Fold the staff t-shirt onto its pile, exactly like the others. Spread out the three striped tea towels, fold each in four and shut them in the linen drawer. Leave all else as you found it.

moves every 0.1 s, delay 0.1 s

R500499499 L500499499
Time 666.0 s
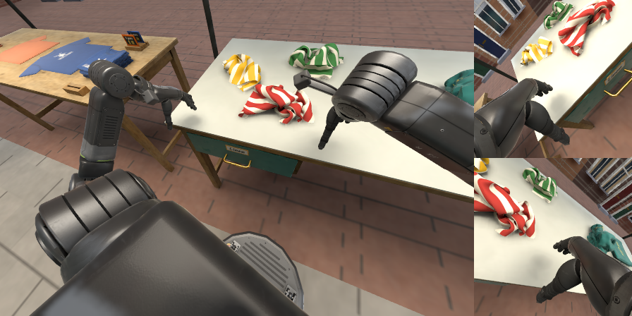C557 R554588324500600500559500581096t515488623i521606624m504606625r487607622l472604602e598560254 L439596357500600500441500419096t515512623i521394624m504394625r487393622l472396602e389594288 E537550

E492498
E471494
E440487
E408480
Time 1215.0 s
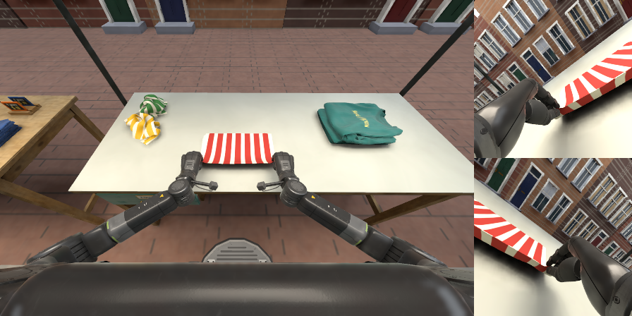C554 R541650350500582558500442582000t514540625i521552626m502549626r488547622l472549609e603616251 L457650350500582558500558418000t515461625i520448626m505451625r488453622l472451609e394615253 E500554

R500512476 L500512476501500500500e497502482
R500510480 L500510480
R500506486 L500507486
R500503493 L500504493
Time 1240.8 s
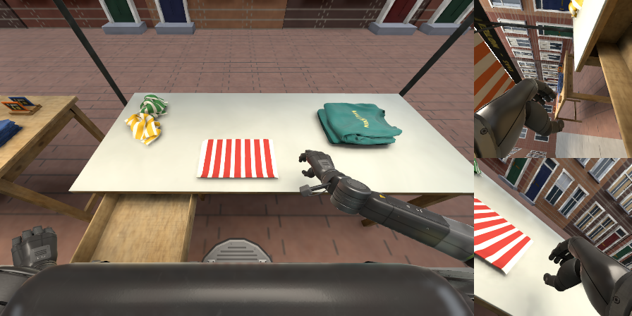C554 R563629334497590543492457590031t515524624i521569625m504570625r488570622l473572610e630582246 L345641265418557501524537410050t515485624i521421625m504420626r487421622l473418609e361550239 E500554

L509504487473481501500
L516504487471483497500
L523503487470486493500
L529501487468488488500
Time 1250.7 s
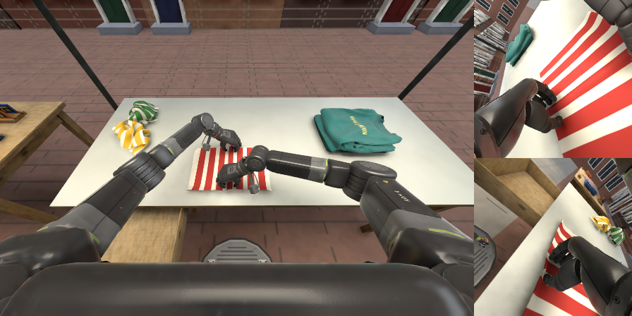C554 R490658327500600505400500499032t515523625i521570626m504569625r488569622l472575610e585595299 L490658377500599516400501499032t515477625i521429625m504430625r487431622l473430609e432595304 E500554

Rt500505500i500494500m500495500r500495500l500496500 Lt500494499i500505500m500505500r500505500l500505500
Rt500505500i500494500m500495500r500494500l500496500 Lt500495500i500505500m500505500r500505500l500504500
Rt500505500i500493500m500495500r500494500l500495500 Lt500496500i500506500m500505500r500505500l500504500
Rt500505499i500493499m500495500r500494500l500495500 Lt500496500i500506500m500505500r500505500l500504500
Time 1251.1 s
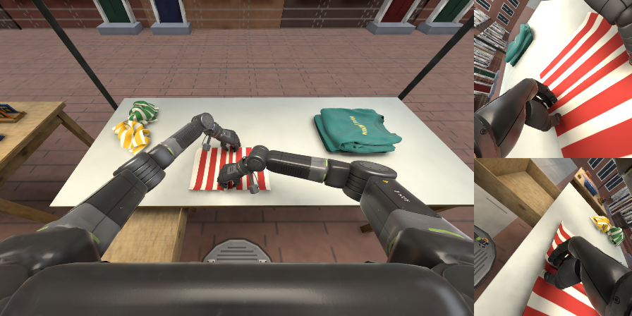C554 R490658327499600505400500499021t515528625i521564626m504563625r488562622l472570610e585595299 L490658377501599516400501499020t515470624i521434626m504437625r487437622l473436609e432595305 E500554

Rt500506500i500492499m500495500r500494500l500494500 Lt500495500i500506500m500505500r500505500l500504500
Ri500493499m500495500r500494500l500494500 Lt500495500i500506500m500505500r500505500l500504500
Rt500505500i500494500m500495500r500494500l500494500 Lt500495500i500506500m500505500r500505500l500504500
Rt501507500i500493500m500495500r500494500l500494499 L498501499t500494500i500507500m500505500r500505500l500504500
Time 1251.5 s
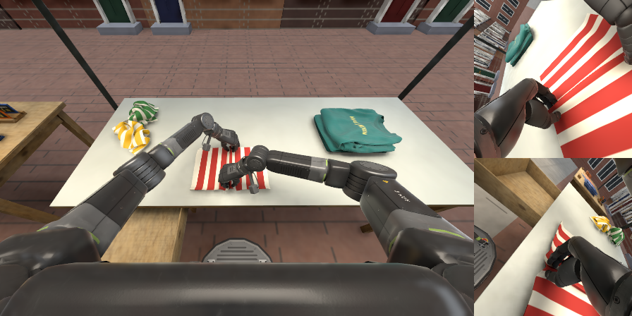C554 R490658327499600505400499499010t514532625i521557626m504557625r488555622l472563610e585595299 L490658377501599516400501499010t515466625i521441626m504442625r487443622l473441609e432595305 E500554

Rt501507499i500493499m500494499r500494499l500493499 Lt500493499i500508499m500506499r500506500l500504500
Rt501508499i500492498m500494499l500494500 Lt500497499i500509499m500506500r500506500l500504500
Rt501504499m500494500l501495500 Li500503499m500506500l500504500
R500501499t501505499i500496499m500496500l501495500 Lm500507499l500504500
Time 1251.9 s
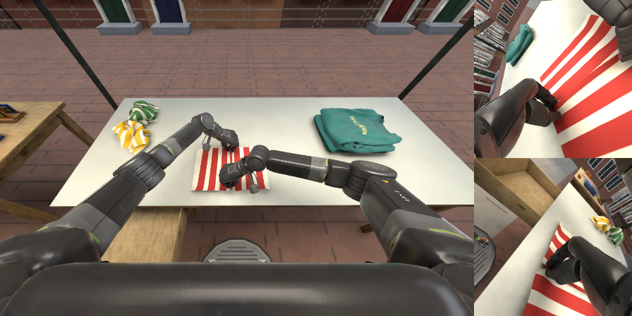C554 R490658327499600505400500499002t514535625i521552626m504552626r487549622l472555609e585595299 L490658377500599516400501499006t515467626i521445627m504447626r487450622l473446609e432595305 E500554

Rt502517495i499491497m500496498l500496500 Lt501483495i499509497m500503497l500504500
Rt503529489i498486494m501494496l500497500 Lt502471490i499515494m501505496
Rt505537483i497481491m501491494r500499500 Lt504463483i498520491m501508494
Ri498481491 Lm501509495
